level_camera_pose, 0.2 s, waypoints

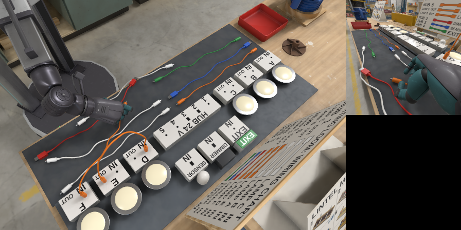R -175 741 448, 15 85 51, 96 0 -28, 8, tips 18 28 104, 18 67 105, 6 36 87, -9 31 78, -18 32 70. Base. Camera 769, 1 87 49, 100 -1 0
R456685362515585551596500472008t500500500i500500500m500500500r500500500l500500500 B500500500

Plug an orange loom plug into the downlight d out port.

R457693365513585551597500476008t500499500i500499500r500499500 B501500500
